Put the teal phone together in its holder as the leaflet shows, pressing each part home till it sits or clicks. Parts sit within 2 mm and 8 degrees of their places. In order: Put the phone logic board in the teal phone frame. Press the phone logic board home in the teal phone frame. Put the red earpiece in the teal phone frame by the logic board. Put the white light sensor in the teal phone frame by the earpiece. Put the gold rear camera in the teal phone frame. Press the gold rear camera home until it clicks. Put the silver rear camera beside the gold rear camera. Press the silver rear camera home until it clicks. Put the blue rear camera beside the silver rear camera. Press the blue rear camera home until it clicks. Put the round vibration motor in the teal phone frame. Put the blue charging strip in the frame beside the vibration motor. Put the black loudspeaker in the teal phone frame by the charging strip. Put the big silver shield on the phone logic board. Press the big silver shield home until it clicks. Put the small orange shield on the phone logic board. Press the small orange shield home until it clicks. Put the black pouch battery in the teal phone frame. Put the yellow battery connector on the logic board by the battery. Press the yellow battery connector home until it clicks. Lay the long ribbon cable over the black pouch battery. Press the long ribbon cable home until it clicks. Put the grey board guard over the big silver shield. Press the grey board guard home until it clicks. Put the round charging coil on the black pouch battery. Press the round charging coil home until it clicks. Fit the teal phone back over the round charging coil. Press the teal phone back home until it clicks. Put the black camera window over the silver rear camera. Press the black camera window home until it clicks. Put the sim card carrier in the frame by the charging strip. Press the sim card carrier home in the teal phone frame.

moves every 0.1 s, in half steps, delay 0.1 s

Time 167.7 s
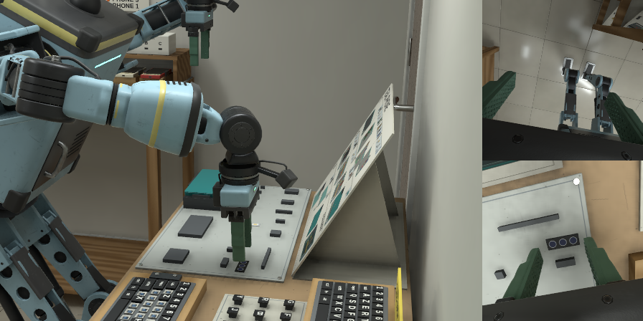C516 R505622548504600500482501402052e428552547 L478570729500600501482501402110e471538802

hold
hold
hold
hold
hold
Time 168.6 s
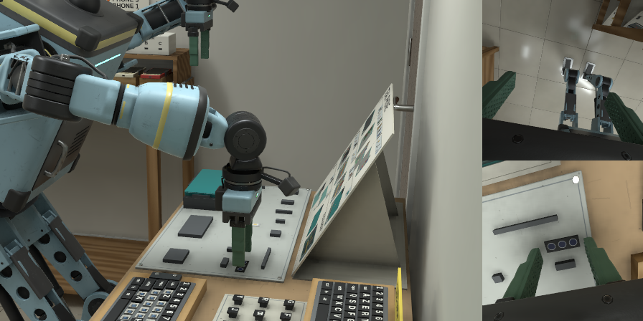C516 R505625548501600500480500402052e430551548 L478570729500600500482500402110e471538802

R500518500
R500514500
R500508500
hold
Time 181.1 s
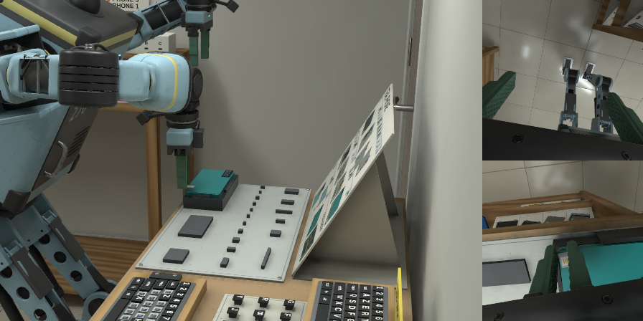C516 R474618623501600500506500600014e441549555 L478570729500600500482500402110e471538802

R477512519
R494518506
R500512500
hold
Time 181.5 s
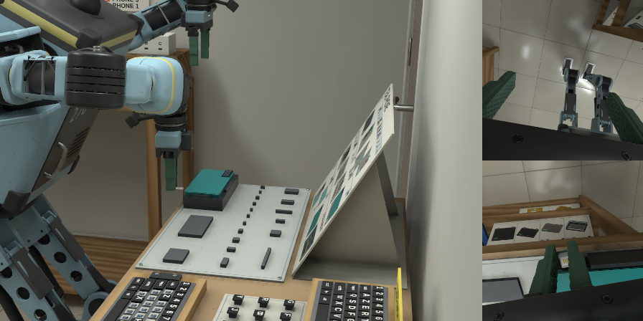C516 R468621628501600500506500600014e444550557 L478570729500600500482500402110e471538802

hold
R506500498
R510500497500498500500
R510500497
R508500500
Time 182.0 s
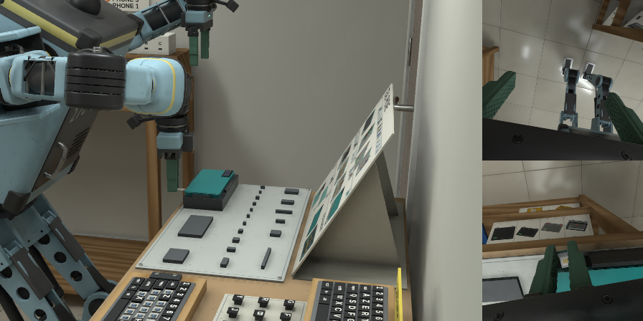C516 R469621627501600500505500600014e444550557 L478570729500600500482500402110e471539802

R504502500
hold
R502504500
R502504498
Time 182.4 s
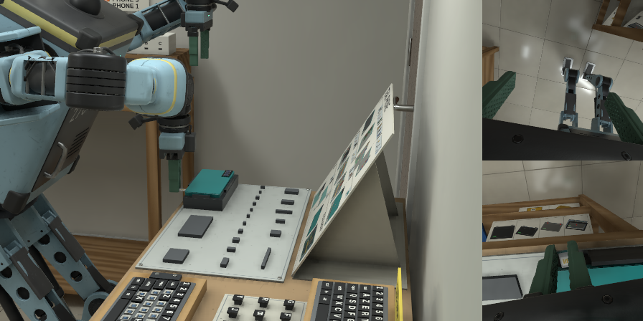C516 R470621627501600500505500600014e444550557 L478570729500600500482500402110e471539802

hold
R500500496
R500500496500504500500
R500500498500508500500
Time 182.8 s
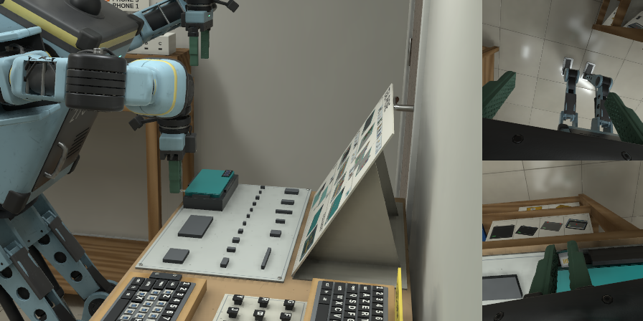C516 R470622627501600500505500600014e444551557 L478570729500600500482500402110e471539802

R502500500500510500500
R502500500500510500500
R504500502500512500500
R506500504500512500500
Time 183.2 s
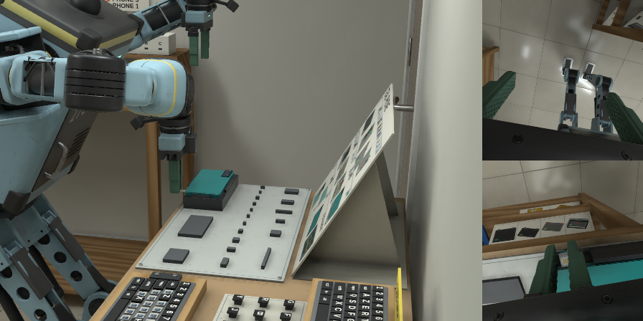C516 R470622627501600500510500599014e444551557 L478570729500600500482500402110e471539802

R504500502500508500500
hold
hold
R504500500
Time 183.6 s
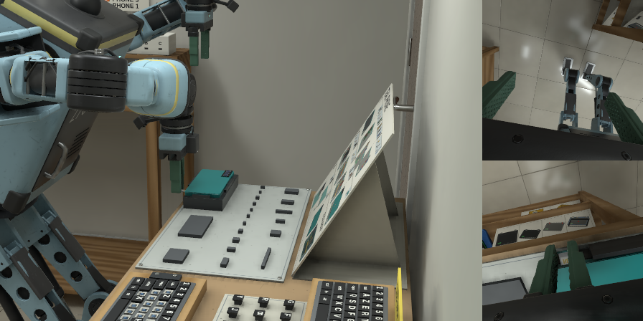C516 R471622627501600500517499598014e444551557 L478570729500600500482500402110e471539802

R508500498
R510500497
R508500498500500500510
R504500500500500500506
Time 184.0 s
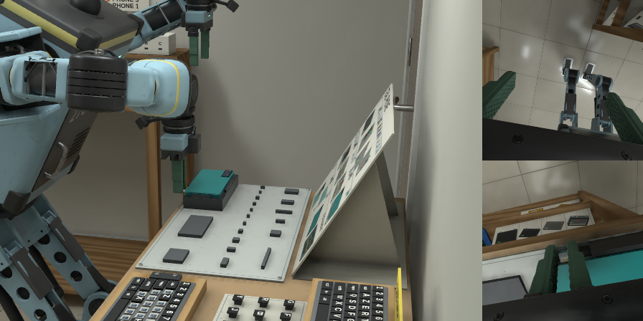C516 R472622627501600500517499599014e444551557 L478570729500600500482500402110e471539802

hold
R490500503500502500500
R482500505500504500500e498494500
R486500505e500492502
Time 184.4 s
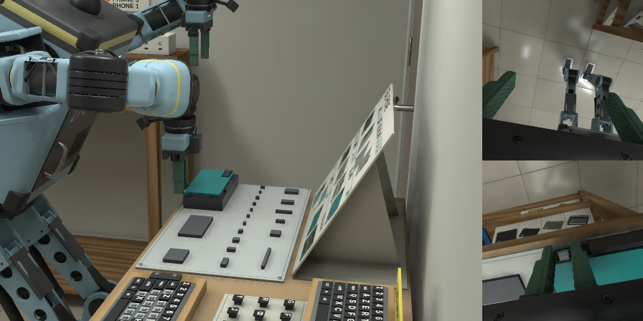C516 R472622627501600500518499598020e444551557 L478570729500600500482500402110e471539802

R492502502
hold
hold
R498500500500500500480
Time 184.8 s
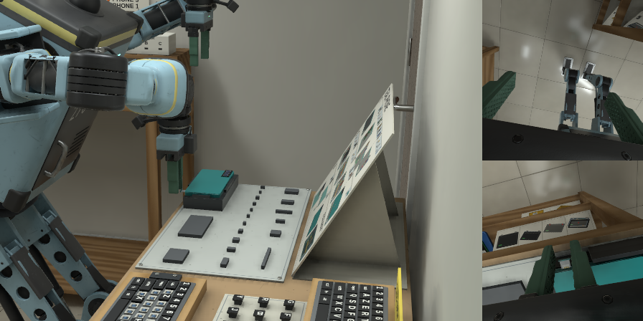C516 R470622628501600500519499598020e444550557 L478570729500600501482500402110e471538802

hold
R500500500
hold
hold
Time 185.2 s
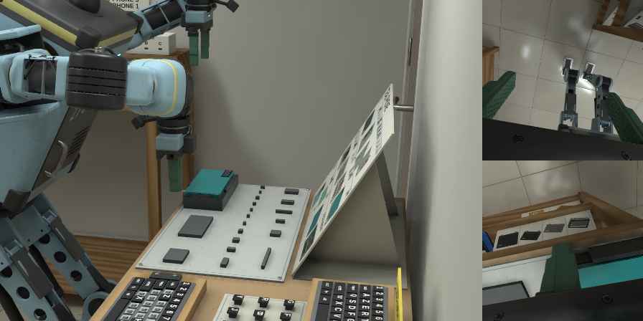C516 R470622628501600500519499598000e444550557 L478570729500600500482500402110e471538802

R504500498
R510500497
R514500497
R514500497
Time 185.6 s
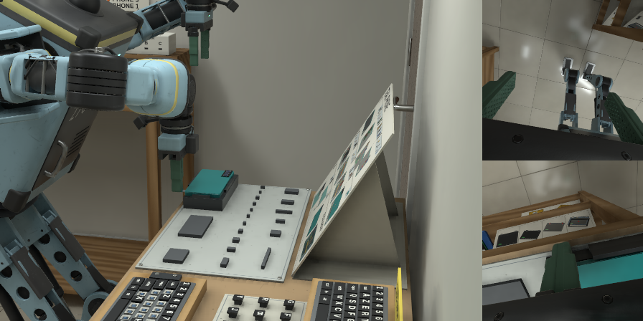C516 R471622627501600500519499598000e444550557 L478570729500600500482500402110e471538802

R512500497
R510500499
R508500500
hold
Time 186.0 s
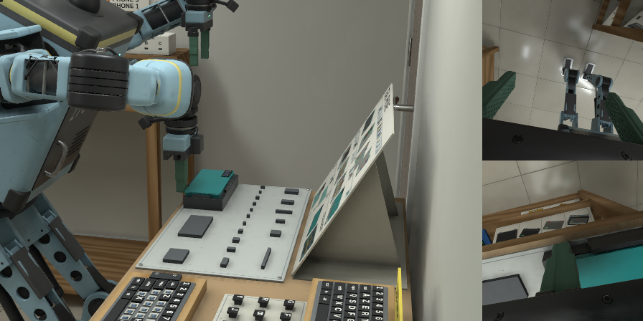C516 R473622627501600500519499598000e445550558 L478570729500600500482500402110e471538802

hold
hold
R498500500
R488498503500500498540
R480492509500500500540
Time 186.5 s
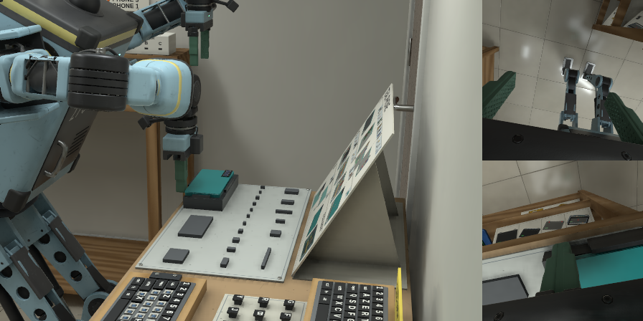C516 R473622627501600500519499598000e445551558 L478570729500600500482500402110e471538802

R479480515500500500540
R481458517500502500540
R481440515500502500540
R487434511500502500526e492458502
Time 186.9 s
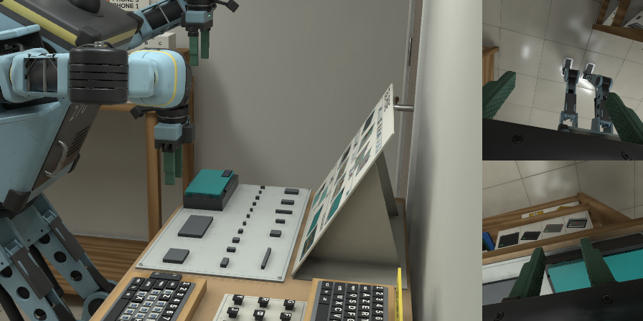C516 R468615630501600500520499598051e445548558 L478570729500600500482500402110e471538802

R490438507
R494454504
R498474502
R500490502
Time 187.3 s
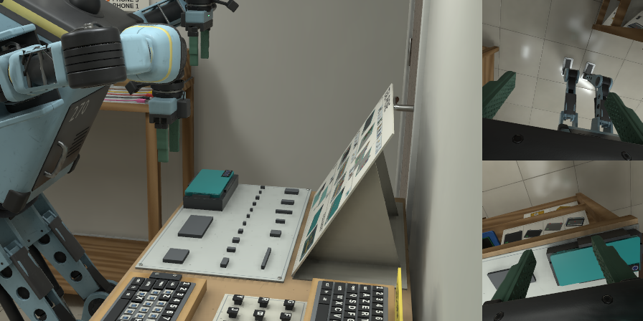C516 R466603632501600501520499598069e443541558 L478570729500600500482500402110e471538802

R500496500
hold
hold
hold
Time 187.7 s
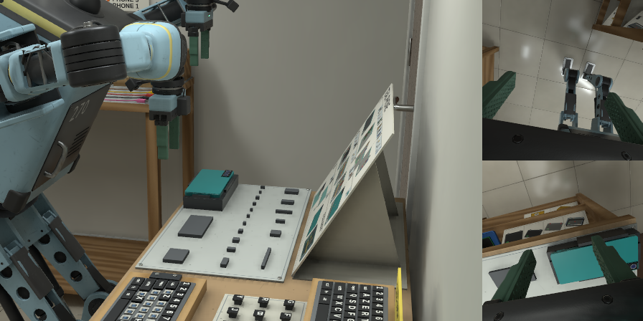C516 R466602632501600501520499598069e443540559 L478570729500600500482500402110e471538802

hold
hold
hold
hold
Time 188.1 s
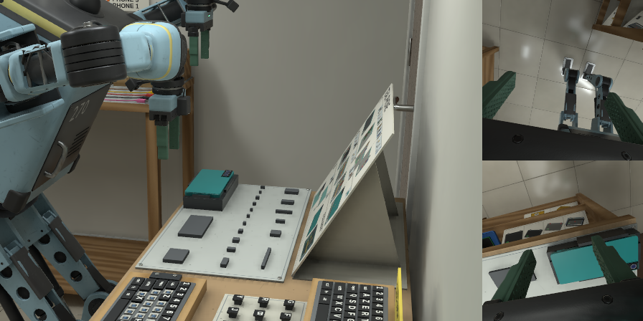C516 R466602632501600501520499598069e443540559 L478570729500600500482500402110e471538802

hold
hold
hold
hold
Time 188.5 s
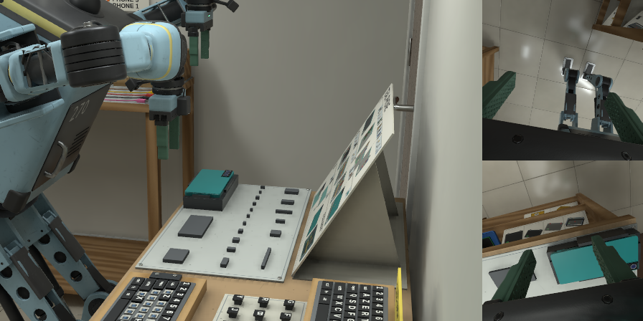C516 R466602632501600501520499598069e443540559 L478570729500600500482500402110e471538802

done
